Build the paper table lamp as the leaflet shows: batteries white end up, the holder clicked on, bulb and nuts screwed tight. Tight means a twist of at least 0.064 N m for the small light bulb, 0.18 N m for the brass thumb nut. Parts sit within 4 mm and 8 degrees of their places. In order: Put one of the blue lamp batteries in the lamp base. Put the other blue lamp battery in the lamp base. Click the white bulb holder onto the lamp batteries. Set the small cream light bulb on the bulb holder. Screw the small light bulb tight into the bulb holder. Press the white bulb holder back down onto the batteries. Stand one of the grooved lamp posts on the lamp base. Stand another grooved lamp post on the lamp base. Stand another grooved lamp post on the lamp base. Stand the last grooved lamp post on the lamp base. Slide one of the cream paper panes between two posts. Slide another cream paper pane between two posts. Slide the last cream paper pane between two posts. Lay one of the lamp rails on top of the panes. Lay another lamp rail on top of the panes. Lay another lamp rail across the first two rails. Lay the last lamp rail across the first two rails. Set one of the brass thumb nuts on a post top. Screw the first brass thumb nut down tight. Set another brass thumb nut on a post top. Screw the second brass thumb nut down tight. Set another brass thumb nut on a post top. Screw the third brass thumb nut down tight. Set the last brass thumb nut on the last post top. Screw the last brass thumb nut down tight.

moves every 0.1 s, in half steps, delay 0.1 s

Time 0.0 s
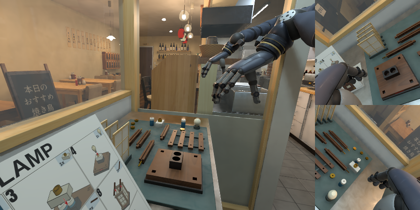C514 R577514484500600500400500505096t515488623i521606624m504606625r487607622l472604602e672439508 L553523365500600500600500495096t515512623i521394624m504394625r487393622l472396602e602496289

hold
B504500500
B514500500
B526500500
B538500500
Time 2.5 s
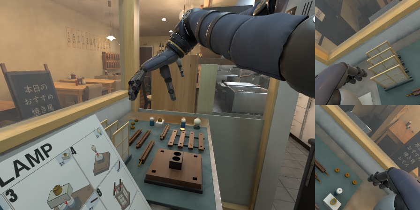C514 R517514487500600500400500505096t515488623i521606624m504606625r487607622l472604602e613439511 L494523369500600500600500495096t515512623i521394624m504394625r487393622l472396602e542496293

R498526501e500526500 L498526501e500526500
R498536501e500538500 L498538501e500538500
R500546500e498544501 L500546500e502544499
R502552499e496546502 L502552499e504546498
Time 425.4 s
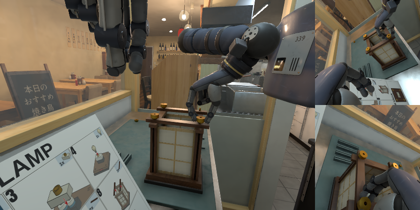C514 R527534356496600497421499561017t515530624i524562625m506562625r490543556l478542551e526478417 L488499286500600500495500400020t515471624i524435625m506436625r490460566l479461560e554478250

Rt500499500i500500499m500501500
R500502500t500498500i500501500m500502500
Rt500497500i500502500m500503500
Rt500496500i500504500m500504500
Rt500496500i500505500m500505500r500499502l500499501
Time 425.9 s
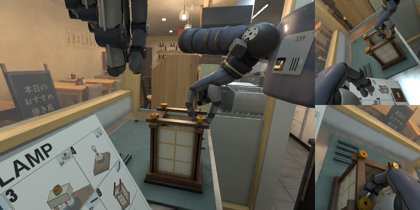C514 R527535356497600498421499561022t515528625i525564625m506565625r490543556l478542551e526478417 L488499286500600500495500400020t515471624i524435625m506436625r490460566l479461560e554478250

Rr500500504l501498505
Ri499502500r500499503l501499504
Rr500498506l501499506
hold
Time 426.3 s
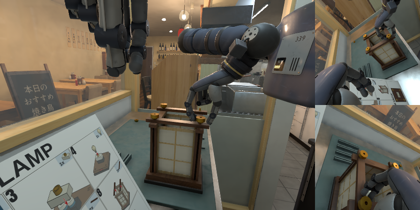C514 R527535356497600498421499561030t514524625i524569625m506569625r490542559l478540554e526478417 L488499286500600500495500400020t515471624i524435625m506436625r490460566l479461560e554478250

R500500500500490500500t501500500r499500503l500499504
R500500500500474500500r500500502l500500502
R501498502500444500500r500500502
R501498502502412499500e496468570
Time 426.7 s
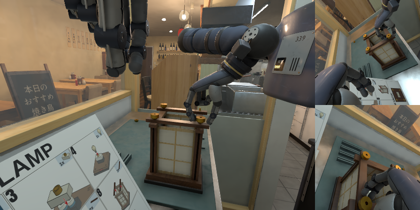C514 R526535355497600497415499553031t515524625i524569625m506569625r490541564l478539559e526477419 L488499286500600500495500400020t515471624i524435625m506436625r490460566l479461560e554478250

R499500503502396499500
R499500503499394498500e506478602
R501498502499394498500
R501498502500392500500e520488603
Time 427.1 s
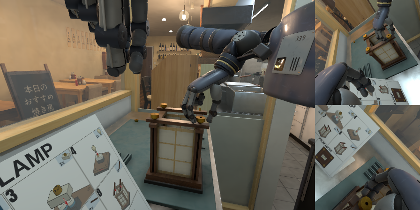C514 R526535356500600498401500483031t515524625i524569625m506570625r490541566l479539559e526471437 L488499286500600500495500400020t515471624i524435625m506436625r490460566l479461560e554478250

R500500500498400501500
R500500500497410499500e522472558
R500498500499418498500
R497496499500428500500
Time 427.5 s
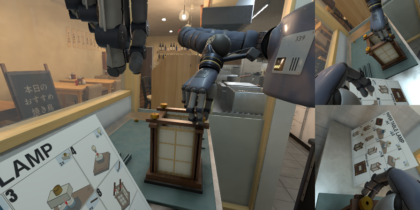C514 R527535356502600499440500420031t515524625i524569625m506570625r490541566l479539559e530467454 L488499287500600500495500400020t515471624i524435625m506436625r490460566l479461560e554478250

R497498499498436501500
R497500499497440499500
R497500499499438498500e493550503
R498498501500432500500
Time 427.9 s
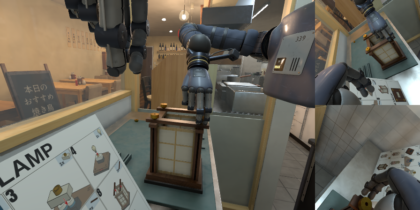C514 R527535356502600500487500401031t515524625i524569625m506570625r490541566l479539559e532465457 L488499286500600500495500400020t515471624i524435625m506436625r490460566l479461560e554478250

R501500502498428501500
R502500499498418501500
R502500499501402502500
R499500498501394502500
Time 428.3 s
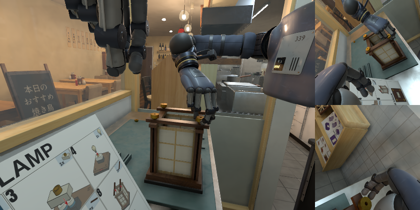C514 R526535356502600500542499409031t515524625i524569625m506570625r490541566l479539559e529479453 L488499287500600500495500400020t515471624i524435625m506436625r490460566l479461560e554478250

R499500498500392500500e484516406
R500500500500392500500
R500500500501392502500e496494397
R502500499501392502500 Le500502500
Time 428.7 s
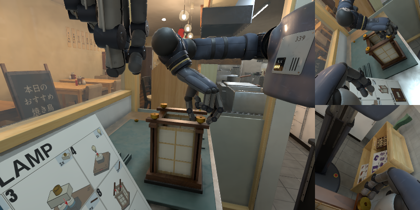C514 R526534356501600500595499468031t515524625i524569625m506570625r490541566l479539559e526485434 L488499286500600500495500400020t515471624i524435625m506436625r490460566l479461560e554478250

R501502502502392504500e506484410
R499502503502392504500
R498498501501392502500e510470434
R498500501501404502500e511456451
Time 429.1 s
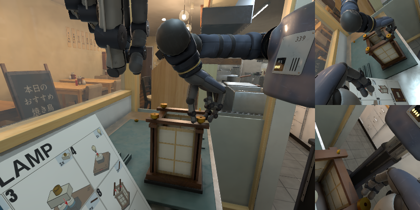C514 R527534356501600500588499548031t515524625i524569625m506570625r490541566l479539559e527482415 L488499286500600500495500400020t515471624i524435625m506436625r490460566l479461560e554479250

R498500501502422504500e510458467
R501500502501450502500
R501500502501480502500
hold
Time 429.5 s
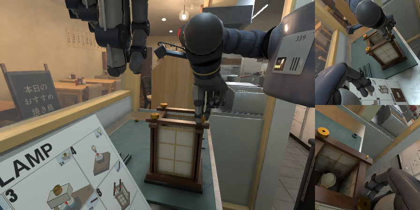C514 R527534356501600500547500588031t515524625i524569625m506570625r490541566l479539559e529475407 L488499286500600500495500400020t515471624i524435625m506436625r490460566l479461560e554479250

R498500501500500500500
hold
Rt500501500m500499500
Rt500506500i500496500m500495500
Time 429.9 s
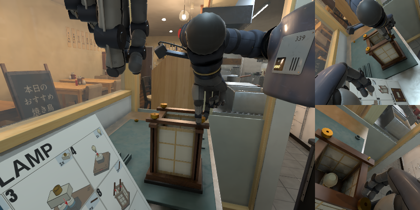C514 R526534356500600500545500589031t515524625i524569625m506570625r490541566l479539559e529475407 L488499286500600500495500400020t515471624i524435625m506436625r490460566l479461560e554479250

hold
Rt500505500m500495500
Rt499500500i500496500m500495500
Rm500495500
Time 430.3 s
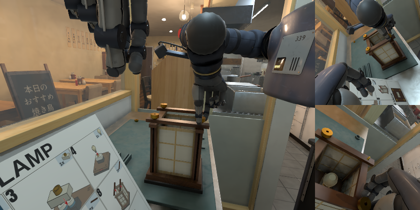C514 R526534356500600500545500589022t515528625i524565625m506564625r490541566l479539559e529475407 L488499286500600500495500400020t515471624i524435625m506436625r490460566l479461560e554479250

Ri500496501m501500500
Ri500496500
Ri500495500
Rt500506499i500498499m500497499
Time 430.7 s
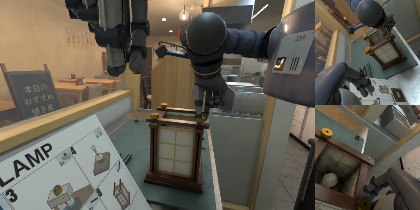C514 R526534356500600500546500589021t515527625i524562626m507564626r490541566l479539559e529475407 L488499286500600500495500400020t515471624i524435625m506436625r490460566l479461560e554479250

Rt501511497i499497498m499494498r500500499l500500499
Rt501515496i499495498m499493498r500500497l501500497
Rt501512497
R500498500500510500500r500500497l501501497
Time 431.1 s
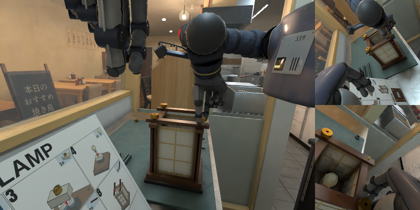C514 R526535356500600500546500589018t515529624i524561625m506562625r490541564l479539558e529475407 L488499286500600500495500400020t515471624i524435625m506436625r490460566l479461560e554479250

R502498499500524500500r500500497l501500498e499498503
R502500499500544500500l500500498
R500500500500562500500r500500497l500500498
R500500500500578500500e492510536
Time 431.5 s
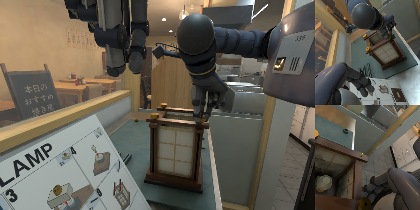C514 R526534356500600500566500575018t515529624i524561625m506562626r490540560l479540555e528476408 L488499286500600500495500400020t515471624i524435625m506436625r490460566l479461560e554479250

R500500500498594501500t501510497r500501497l500501498
R500500500498602501500e489510573
R501500502500606500500t501512497i499494498l500501498e492522585 Le502498499
R501500502500606500500t501513497i498493498m500493497r499501499
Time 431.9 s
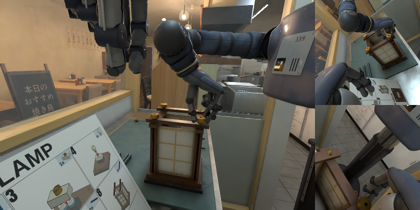C514 R526535356499600500599501512018t515529624i524561625m506562626r490541557l479541552e526478420 L488498286500600500495500400020t515471624i524435625m506436625r490460566l479461560e554479250

R500500500497606499500t502515496m500492497r499501499l500501499
R500500500498606501500
R500500500500606500500r500501499e514488596
R500500500500602500500
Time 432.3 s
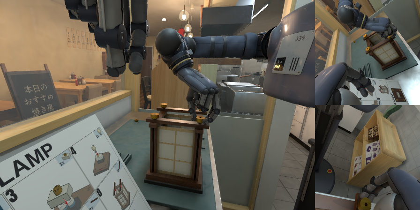C514 R526535356500600501577501436018t515529624i523561625m507562625r490542556l478542551e526482441 L488499286500600500495500400020t515471624i524435625m506436625r490460566l479461560e554479250

R500500500498596501500e518456564
R500500500498588501500
R500500500498574501500e514432522
R500500500500564500500
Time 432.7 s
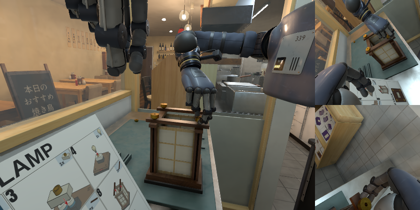C514 R526535356500600500517500401018t515529624i523561625m507562625r490543556l478542551e530472455 L488499286500600500495500400020t515471624i524435625m506436625r490460566l479461560e554479250

R500500500500560500500t502511497i499495498m499494497e509446496
R503500501500560500500e503490501
R503500501499564498500e495536504
R500500500499566498500t502512497e490562502
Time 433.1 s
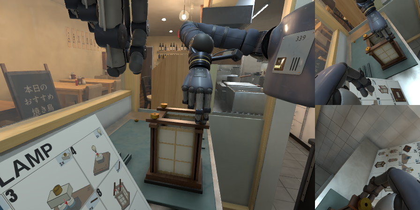C514 R527535356500600501471501404018t514529624i523561625m506562625r490543556l478542551e532463456 L488499286500600500495500400020t515471624i524435625m506436625r490460566l479461560e554479250

R498500501500574500500t502513496i499494498m500493497e486574484
R498500501501592502500t502515496i499493498m500492497
R500500500501604502500
R499500498500608500500
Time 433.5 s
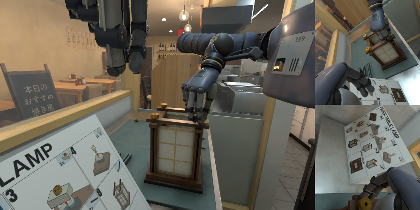C514 R526535356500600500421500439018t515529624i523561625m506562625r490543556l478542551e529475452 L488499287500600500495500400020t515471624i524435625m506436625r490460566l479461560e554479250

R500500500502608499500e484502391
R501500502504608498500e492490390
R501500502503606501500e500496393
R503498501503606501500e505506404
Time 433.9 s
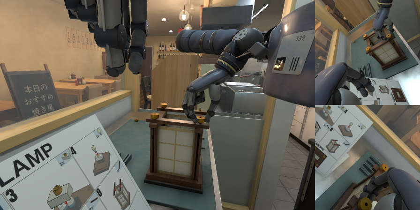C514 R526535356500600499401500516018t514529624i523561625m506562625r490543556l478542551e526476431 L488499286500600500495500400020t515471624i524435625m506436625r490460566l479461560e554479250

R503500501504596498500e508502424 Le504490498
R503500501504576498500e508486448
R503498501502548499500e507480466
R500498500502520499500t502512497i499494498m500493497
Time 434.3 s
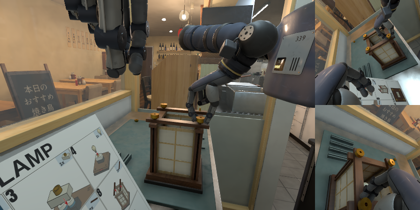C514 R526535356499600500430500572018t514529624i523561625m506562625r490543556l478542551e527476415 L488499286500600500495500400020t515471624i524435625m506436625r490460566l479461560e554478250

Rt501510498i499495499m500494498
hold
R503498501
Rt501505499i500497499m500497499
Rt500500499i500500499m500500499
Rt500498500i500501500m500501500
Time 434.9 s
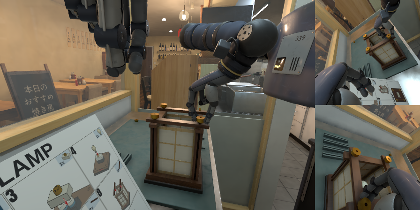C514 R526535356500600501434500575020t514528625i524561625m507563625r490543556l478542551e527474413 L488499286500600500495500400020t515471624i524435625m506436625r490460566l479461560e554478250

Rt500498500i500503500m500503500
Rt500497500i500504500m500504500
Rt500496500i500507500m500505500r500499502l500499501
Rt501498500i500505500r500497503l500500503
Rt501500500r500498506l500499503
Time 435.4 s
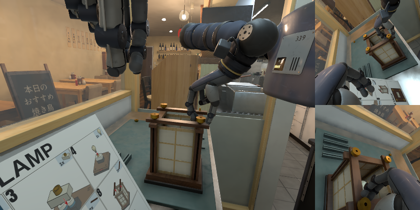C514 R526534356500600501434500575029t514524624i524568626m507568625r490542557l478541552e527474413 L488499286500600500495500400020t515471624i524435625m506436625r490460566l479461560e554478250

Rr500499504l501497504
Rl501498505
R500500500500492500500r500500502
R500500500500478500500r500500502
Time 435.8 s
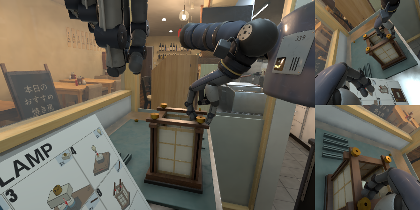C514 R526534356500600501433500574030t515524624i524569625m507569626r490540562l479539557e527474413 L488499286500600500495500400020t515471624i524435625m506436625r490460566l479461560e554478250

R501500502500452500500r500500502l500500502
R501500502499422498500r500500502e492494556
R501500502497404499500r500500502e492510576
R501500502498400501500
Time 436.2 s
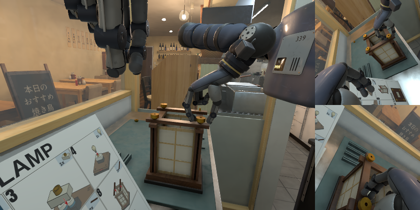C514 R526535356501600500407501537030t515524624i524569625m507569626r490540565l478539560e526473419 L488499286500600500495500400020t515471624i524435625m506436625r490460566l479461560e554478250

R501498502498398501500r500500501e502502593
R500498500500398500500
R500500500500398500500
R501500502498398501500
